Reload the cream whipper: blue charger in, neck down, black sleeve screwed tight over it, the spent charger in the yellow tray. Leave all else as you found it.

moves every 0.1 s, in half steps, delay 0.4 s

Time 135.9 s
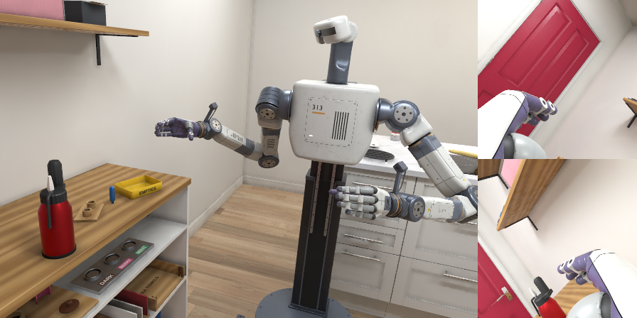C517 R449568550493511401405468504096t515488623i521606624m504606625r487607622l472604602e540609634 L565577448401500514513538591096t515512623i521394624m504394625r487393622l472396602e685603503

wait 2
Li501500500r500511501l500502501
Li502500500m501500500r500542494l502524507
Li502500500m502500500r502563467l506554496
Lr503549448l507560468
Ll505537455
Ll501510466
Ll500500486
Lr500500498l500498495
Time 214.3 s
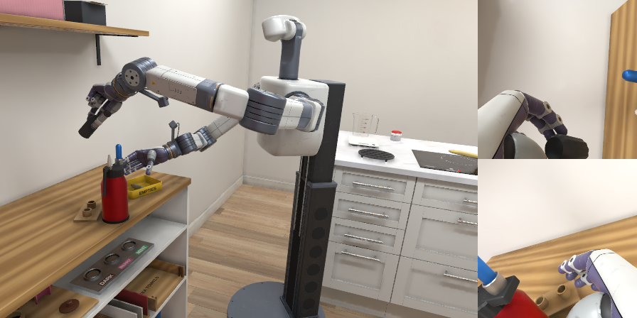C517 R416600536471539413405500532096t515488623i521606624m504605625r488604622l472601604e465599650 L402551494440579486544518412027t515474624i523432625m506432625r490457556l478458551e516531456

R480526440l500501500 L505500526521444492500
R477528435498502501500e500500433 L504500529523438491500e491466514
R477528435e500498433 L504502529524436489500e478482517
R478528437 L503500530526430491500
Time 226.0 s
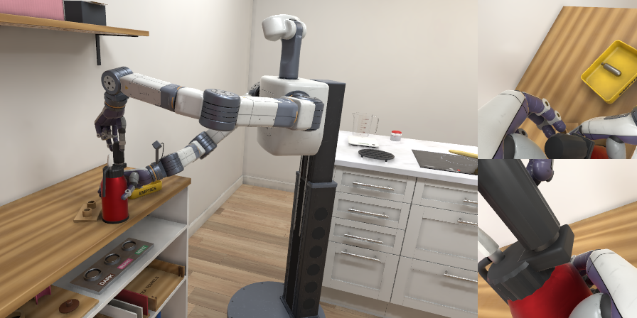C517 R407612510469539413406500533070t515505624i521589625m504591625r488592622l473589609e467599623 L409576520517598487578479441042t515482624i524425625m506424625r490460566l479460559e492534476

L499500498500376500500
L500498497500376500500
L502500496500376500500e467482552
L503500498500382500500
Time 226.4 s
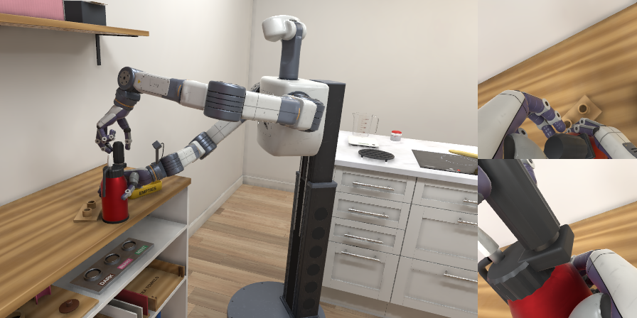C517 R407612510469539413406499533070t515505624i521589625m504591625r487592622l472589609e467599623 L409577520521598504596479518042t515482624i524425625m506424625r490460566l479461560e493528477

L503500500500396500500t500493500i500506500m500506500
L503500500499432498500t500488500i500511500m500511500
L500500500499470498500i500510500m500511500
Lt500496499i500501500m500500499r500500499l500500499
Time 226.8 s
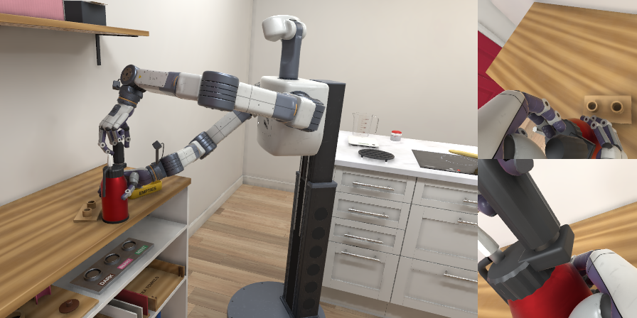C517 R407612510469539413406499533070t515505624i521589625m504591625r487592622l472589609e467599623 L409576520510598518553479582042t515482624i524425625m506424625r490460566l479461560e487524486

Lt502486496i499504498m500502498r500500497l501500498
Lt503479493i499507497m500505497l501500497
L500500500500510500500t502484495i499506498m500504498r500500497e505492496
L499500498502546499500t502484495i499507498m500506498r500500497l501500497e515494476
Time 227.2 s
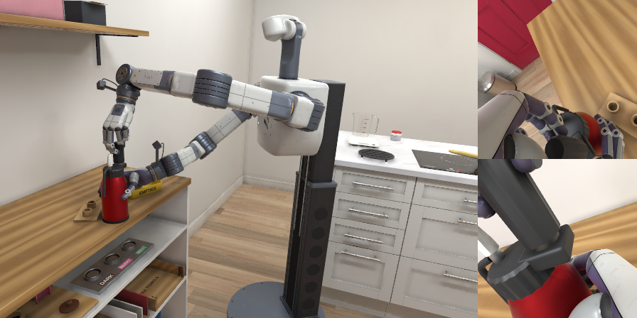C517 R407612510469539413406499533070t515505624i521589625m504591625r487592622l472589609e467599623 L409576520505598520525480595028t514476625i524432626m506433625r490460566l479461560e484524490

L497500500502586499500t502487497i499506499m500505499r500500497
L497500500500614500500t501484496i499508498m500506498r500500497l500499498
Rt501544491i500478499 L497502502500622500500t501482495i498509498m500507498r500500497l500500498e537510445
L498502504500624500500t501479493i498511497m500508497l500500498
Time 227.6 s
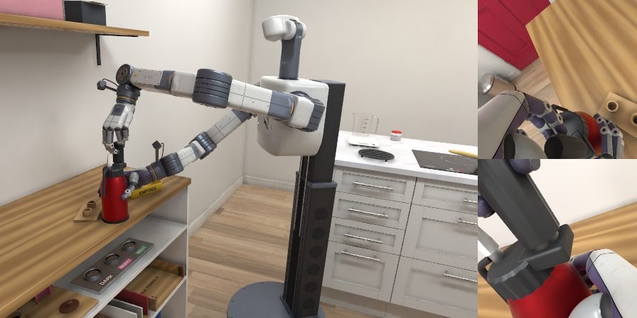C517 R407612510470539413406499533070t515505624i521589625m504591625r487592622l472589609e467599623 L409576520506598519529480593027t515474624i524431625m506431624r490460563l479461557e484524490

L498500504500624500500r500499498l500499498
L498500504503624500500t500477493i499513497m500510497
L500500503503624500500r499499498l500499499e509532481
L501500504502624499500
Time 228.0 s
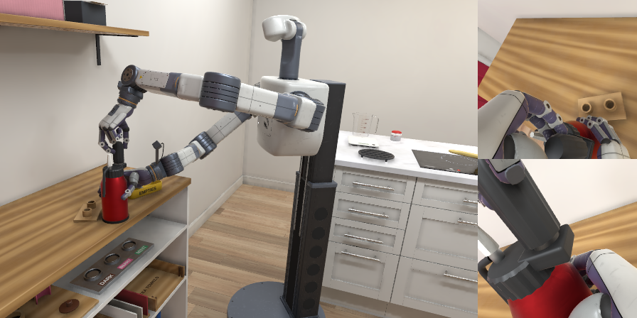C517 R407612510470539413406499533070t515505624i521589625m504591625r487592622l472589609e467599623 L409577520518598510584479550027t516474624i523431625m506432624r491460559l479461554e490525481

L502500506500624500500
L501502504500624500500r500498499l500499499
L502502503502624499500t500481494i498511497m500509497
L504500502500624500500t500483495i498509498m500508498e453512557
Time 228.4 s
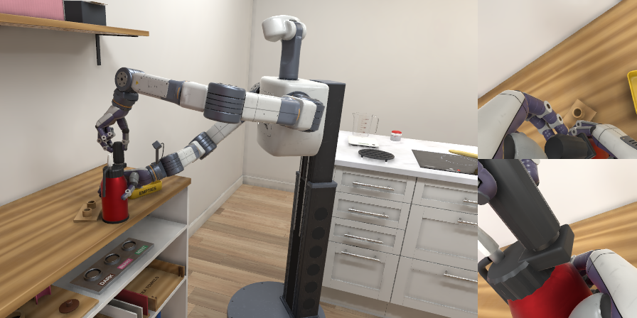C517 R407612510469539413406499533070t515505624i521589625m504591625r487592622l472589609e467599623 L409577520520598493593479471026t516473624i524432625m506432624r490459557l479460552e493530475

L504500502499624498500t500480494i498511497m500509497
L506502501499622498500t500484496i499509498m501507498
L506502501499606498500t500489498i499507499m501505499
L503500500500566500500t501496499i500502500m500501500
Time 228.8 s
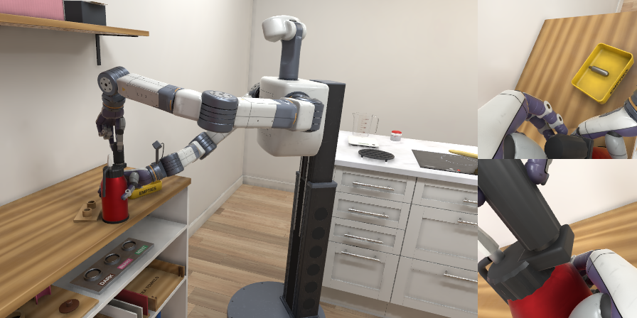C517 R407612510469539413406499533070t515505624i521589625m504591625r487592622l472589609e467599623 L409577521507598481533479408027t515474624i524431625m505432624r490457556l478458551e487537482

Lt501501500i500498500m499498500
Lt501502500i500496500m499496500
L499502498497490500500t500505500i500494500m500494500
L497500500497454500500t500506500m501494500r500501502l500501501e517498465
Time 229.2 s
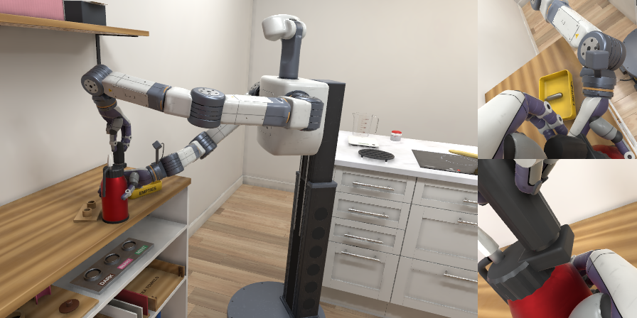C517 R407612510469539413406499533070t515505624i521589625m504591625r487592622l472589609e467599623 L409577521494598481471480407027t514475624i524432625m506432625r490457556l478458551e480537494

L496500501498416501500m501497500r500502506l500502505
L496500498500388500500t500502500r500501504
L498500497503380500500r500501503e549498421
Rt501543492i499479499r501492501l501501500 L496500498501376502500r500502503l501501503
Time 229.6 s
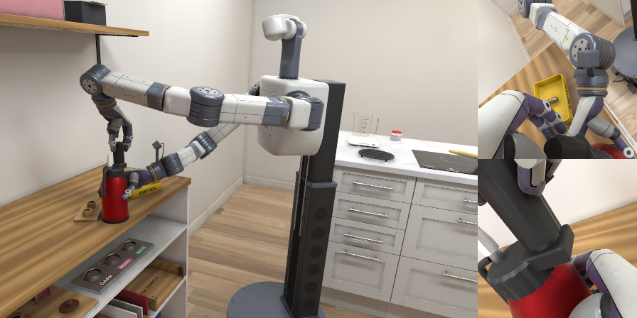C517 R407612510469539413406499533070t515505624i521589625m504591625r487592622l472589609e467599623 L409577521493598480470479407037t515478624i524426625m505427625r490457556l478459551e479537496

L496498501501376502500m500500501r500502504l501501503
L497498500501378502500e537470460
Rr501493500l500498501 L498500497501380502500r500500502l500500502
L498500497501380502500r500499501
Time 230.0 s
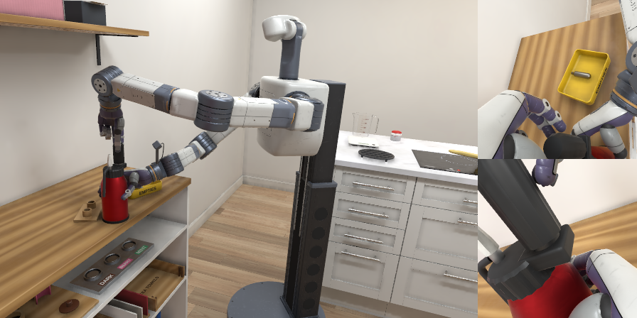C517 R407612510469539413406499533070t515505624i521589625m504591625r487592622l472589609e467599623 L409577520509598480539478410042t515482624i524425625m506425625r490459561l478461556e486537484

L499500498501378502500r500499501
L499500498501376502500e490466520
Rt501544491i499478499l499500500 L500500497500376500500
L500500497500376500500e472470546
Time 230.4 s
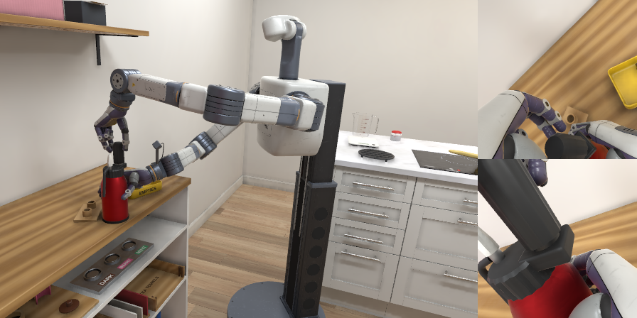C517 R407612510469539413406499533070t515505624i521589625m504591625r488592622l473589609e467599623 L409577520520598494595479476042t515482624i524425625m506425626r490461565l478462559e493530475

L500500497500376500500
L502500499500380500500
L503500500499390498500t500494500i500506500m500507500e466496558
L503502500500428497500t500498500i500502500m500502500
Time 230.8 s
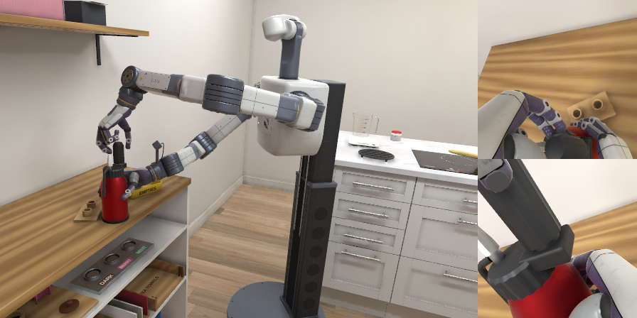C517 R407612510469539413406499533070t515505624i520589625m504591625r488592622l473589609e467599623 L409577520518598510587479544042t515482624i524425625m506425626r490460566l478461560e492526478

L500500500500466497500t501490498i499505499m500505498r500500499l501499499
Lt500496500i500505500m500506500r500500501l501500500
Lt500502500m500505500r500500501
Li500498500m500501500
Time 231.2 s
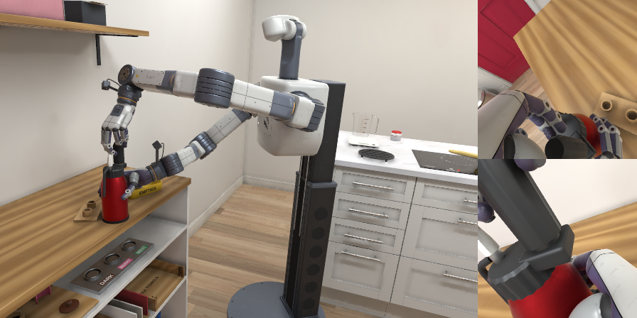C517 R407612510469539413406499533070t515505624i520589625m504591625r488592622l473589609e467599623 L409577520506598519532480592035t515479624i524428625m506428626r490460566l478461560e486523488

Lt501490498i499502499m500502498r500500499l500500499
Lt502480496i499508498m500507497r500500497l500500498
Ll501500497
L500500500500508500500i499509498m500508497r500500497
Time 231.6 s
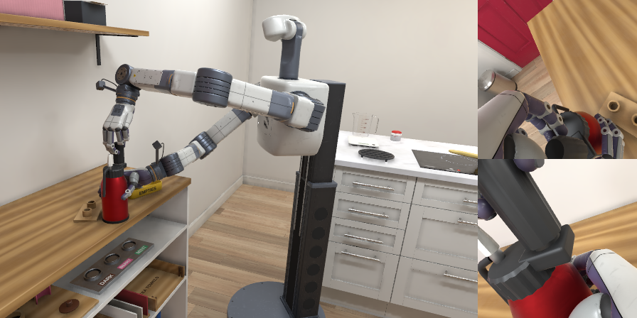C517 R407612510469539413406499533070t515505624i520589625m504591625r488592622l473589609e467599623 L409577520505598520525479595031t515478624i524432626m506433626r490460566l479461560e484523491

L497500500500542500500t501484496m500509497r500500497l501500497
L496500501500582500500t501483496r500500497e528498457
L496502501500612500500i499509498r500500497l500500498
L497502502500622500500t500482495m500509497r500500497l500500498e538506444
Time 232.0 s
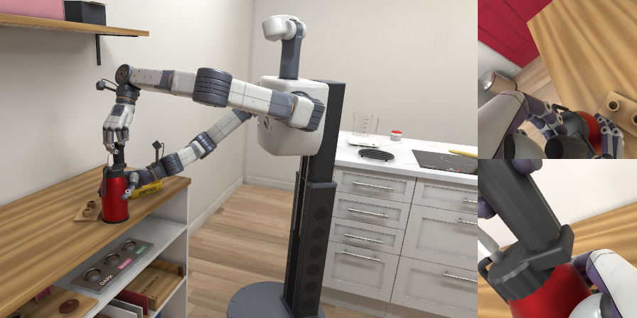C517 R407612510470539413406499533070t515505624i520589625m504591625r488592622l473589609e467599623 L409577520506598520527479594027t515475624i524432625m506433625r490460563l480461557e484523491

L498500504501622502500t501479494i499510497m500510496l500499498
L499500506503622500500t501477493i498511497m500511496r500499498l500499498
L499500506502624499500t501476493i498512497m500512496
L501502504500624500500r499499499l500499499e510532480
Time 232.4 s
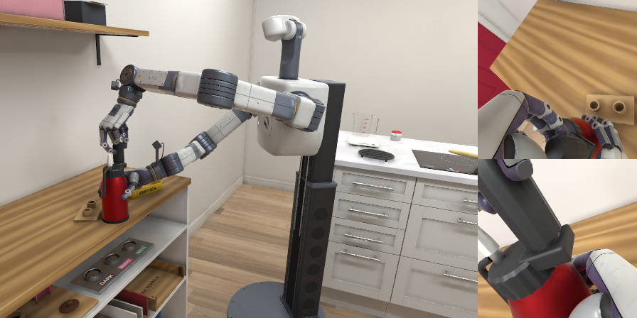C517 R407612510470539413406499533070t515505624i520589625m504591625r488592622l473589609e467599623 L409577520517598512578479559027t516475624i524432625m506433625r491460559l479461554e490524482

L501502504500622500500r499499499
L502502503502620499500
L502502503502618499500
L504502502502622499500r500499499l500499499
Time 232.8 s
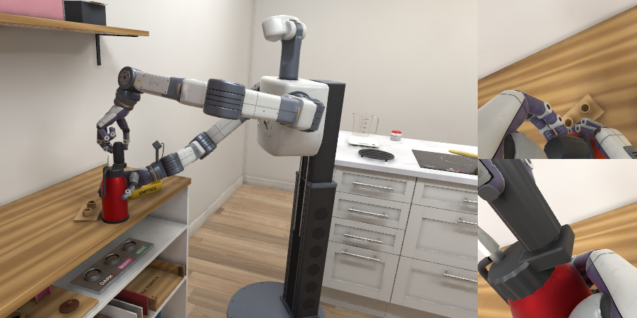C517 R407612510469539413406499533070t515505624i520589625m504591625r488592622l473589609e467599623 L409577520521598498598479494027t516474624i524432625m506433625r491460558l479460552e493528476

Ri500479499r500493500l501500500 L504502502499624498500e461514554
L506502501499624498500
L506502501499620498500
L504502499499614498500t500482494i499510497m500510496r500499500
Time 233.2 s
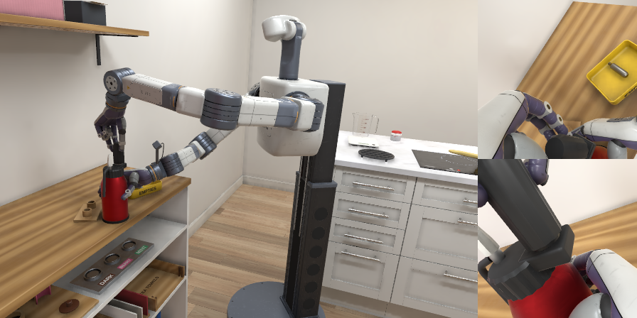C517 R407612510469539413406499533070t515505624i520589625m504591625r488592622l473589609e467599623 L409577521513598484563480425027t516474624i524432625m506432625r490459557l479459552e491535477

L504502499499576498500t500493498i499504499m500504498
Lt501501500i500499500m500499500r500501500
L500500497t501502500i500496500m500496500r500501500
L500500497498496501500t501504500i500495500m500494500
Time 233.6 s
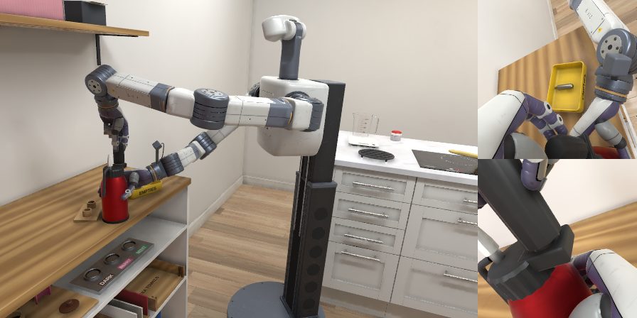C517 R407612510469539413406499533070t515505624i521589625m504591625r488592622l473589609e467599623 L409577521495598480480480404027t515474624i524432625m506432625r490458556l478458551e481537493

Rt502543492m501486499l499500500 L497500500498462501500t500506500i500493500m500493500r500501502l500501501e513498468
L496500501500422500500i500496500r500501506l500502505
L494500499500392500500t499502500m500498500r500501505l500501504
L496502498501382502500l500500504e549498421
